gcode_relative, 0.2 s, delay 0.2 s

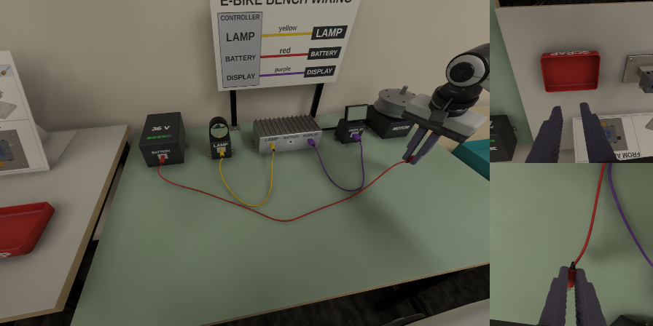R 429 -582 71, 7 -20 -98, 95 31 1, 11. L 439 401 258, 42 0 -91, 0 100 0, 26. Base. Head -16 44. Camera 149 -23 456, 69 -20 -69, -28 -96 0

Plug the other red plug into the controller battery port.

T1 G91 G1 X26.0 Y37.4 Z11.6 A-0.2 B-0.4 C11.0 S0.0
